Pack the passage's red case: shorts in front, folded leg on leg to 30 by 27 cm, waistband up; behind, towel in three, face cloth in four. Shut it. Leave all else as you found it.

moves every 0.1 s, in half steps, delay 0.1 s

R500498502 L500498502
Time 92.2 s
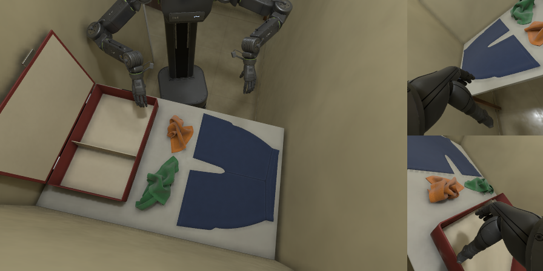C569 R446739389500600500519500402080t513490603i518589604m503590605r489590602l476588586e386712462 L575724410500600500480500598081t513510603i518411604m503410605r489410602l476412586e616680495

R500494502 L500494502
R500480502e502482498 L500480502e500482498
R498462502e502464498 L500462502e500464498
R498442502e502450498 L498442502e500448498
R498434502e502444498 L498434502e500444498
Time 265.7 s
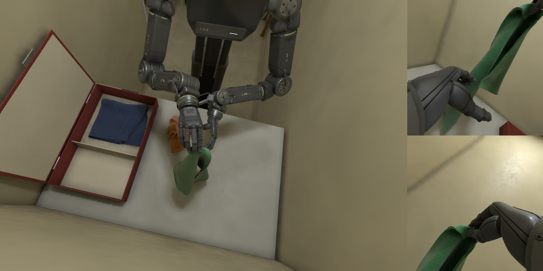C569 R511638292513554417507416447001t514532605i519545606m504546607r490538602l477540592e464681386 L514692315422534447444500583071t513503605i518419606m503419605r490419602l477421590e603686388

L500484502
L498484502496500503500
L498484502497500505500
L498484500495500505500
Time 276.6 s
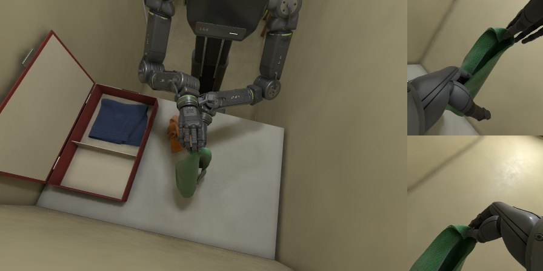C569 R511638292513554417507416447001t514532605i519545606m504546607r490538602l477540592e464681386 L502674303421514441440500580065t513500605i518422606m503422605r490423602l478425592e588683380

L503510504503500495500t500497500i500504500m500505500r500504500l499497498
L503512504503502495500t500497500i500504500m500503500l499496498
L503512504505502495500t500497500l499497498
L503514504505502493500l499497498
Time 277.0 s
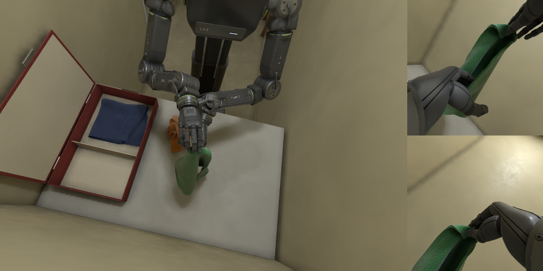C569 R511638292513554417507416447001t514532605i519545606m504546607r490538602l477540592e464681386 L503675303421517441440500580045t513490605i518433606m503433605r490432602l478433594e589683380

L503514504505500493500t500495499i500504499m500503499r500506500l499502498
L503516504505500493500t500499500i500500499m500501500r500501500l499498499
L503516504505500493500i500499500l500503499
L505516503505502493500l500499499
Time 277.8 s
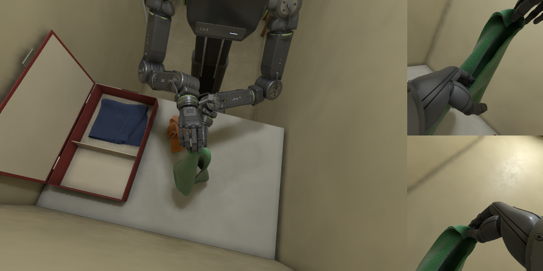C569 R511638292513554417507416447001t514532605i519545606m504546607r490538602l477540592e464681386 L504681303422527444442500581040t513487605i518434605m503435605r490435602l477433592e590683380

L503516504504502491500e504494491
L503516504505500493500e504494491
L503516504505500493500e502494491
L504516501505500493500e501496496
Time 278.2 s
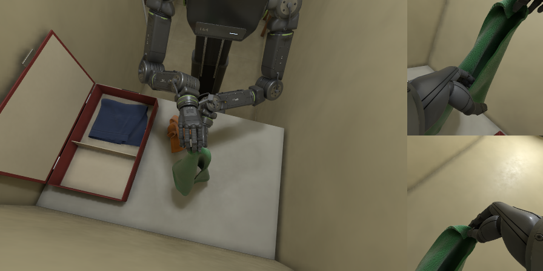C569 R511638292513554417507416447001t514532605i519545606m504546607r490538602l477540592e464681386 L504685303423532445442500582040t513487605i518434605m503435605r490435602l477433592e590683379

L503516504505502493500
L503514504505502495500
L503512504505502495500
L502510502503500495500
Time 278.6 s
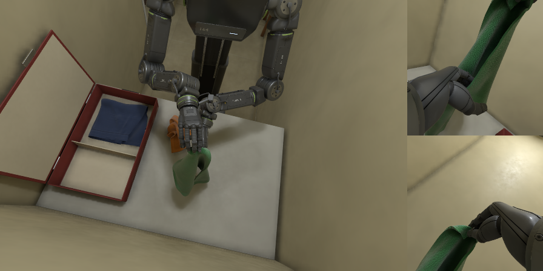C569 R511638292513554417507416447001t514532605i519545606m504546607r490538602l477540592e464681386 L504687303424537447443500582040t513487605i518434605m503435605r490435602l477433592e591682379

L502510502503500495500
L500508502503500495500
L501506504
hold
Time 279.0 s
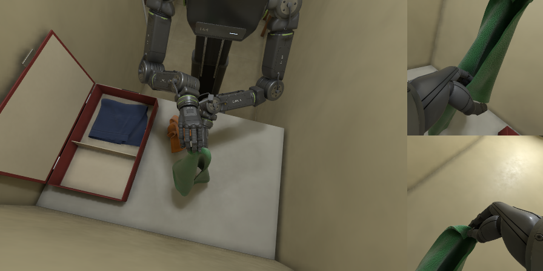C569 R511638292513554417507416447001t514532605i519545606m504546607r490538602l477540592e464681386 L505690303425540448443500582040t513487605i518434605m503435605r490435602l477433592e591682379

hold
hold
hold
hold
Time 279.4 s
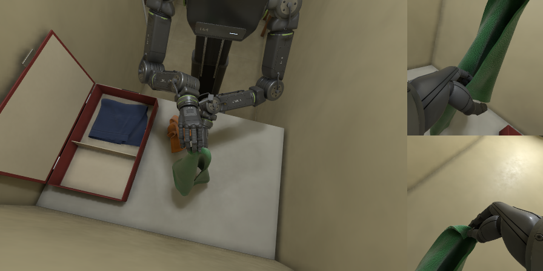C569 R511638292513554417507416447001t514532605i519545606m504546607r490538602l477540592e464681386 L504690304425541448443500582040t513487605i518434605m503435605r490435602l477433592e591682379

hold
hold
hold
hold
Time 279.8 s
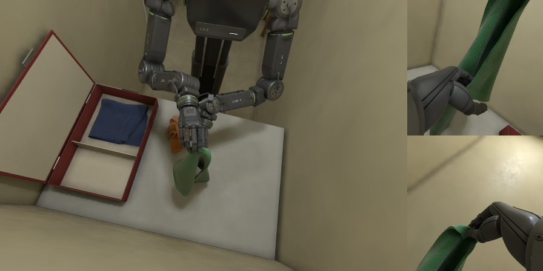C569 R511638292513554417507416447001t514532605i519545606m504546607r490538602l477540592e464681386 L505690304425541448443500582040t513487605i518434605m503435605r490435602l477433592e591682379

hold
hold
hold
hold
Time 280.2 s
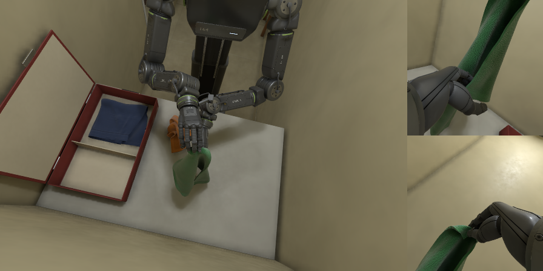C569 R511638292513554417507416447001t514532605i519545606m504546607r490538602l477540592e464681386 L505690304425541448443500582040t513487605i518434605m503435605r490435602l477433592e591682379

hold
hold
hold
hold
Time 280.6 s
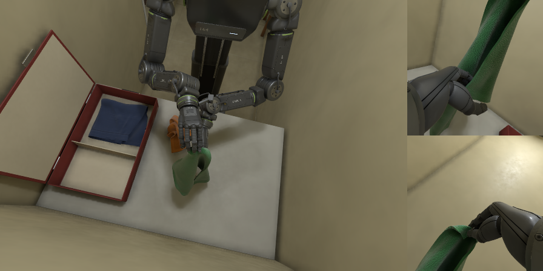C569 R511638292513554417507416447001t514532605i519545606m504546607r490538602l477540592e464681386 L505690304425541448443500582040t513487605i518434605m503435605r490435602l477433592e591682379

hold
L502498502t500496500i500503500m500503500r500503500l500502500
L502498500t500494500i500505500m500505500r500505500l500504500
L504498499i500505500m500505500l500504500
L504498497t500494500i500505500m500505500r500505500l500504500
Lt500495500i500505500m500505500r500505500l500504500
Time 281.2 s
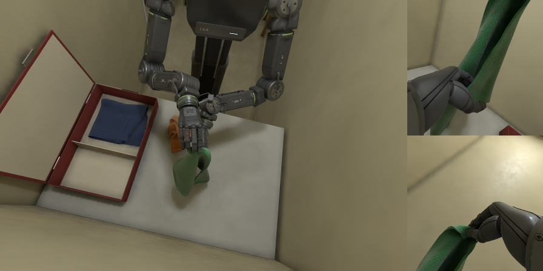C569 R511638292513554417507416447001t514532605i519545606m504546607r490538602l477540592e464681386 L505690303425541448443500582030t513482605i518439605m503440605r490439602l477436592e591682379

L504498497t500494500i500505500m500505500r500505500l500504500
Lt500494500i500505500m500505500r500505500l500504500
L504498499t500495500i500505500m500505500r500505500l500505500
L504498499t499494500i500505500m500505500r500505500l500505500
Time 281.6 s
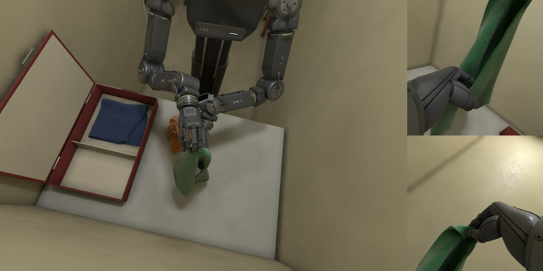C569 R511638292513554417507416447001t514532605i519545606m504546607r490538602l477540592e464681386 L505690303425541448443500582017t513475605i518445605m504446605r490445602l477441592e591682378

L504498499t499494500i500505500m500505500r500505500l500505500
L504498499t500494500i500506500m500505500r500505500l500505500
L504500497t500494500i500506500m500505500r500505500l500505500
Lt500494500i500506500m500506500r500505500l500505500
